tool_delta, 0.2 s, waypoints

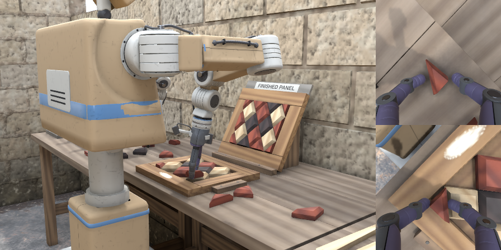R 13 359 1181, -17 98 3, 20 0 98, 25, tips 0 -21 146, 0 21 147. L -178 390 1755, -17 99 2, 14 0 99, 40, tips 0 29 146, 0 -28 147. Base. Camera 487, 0 17 98, 100 1 0

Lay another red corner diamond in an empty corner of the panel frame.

R500500500500500500486t500502499i500496499 L500500501500500500501t500500500i500500500 B500500500
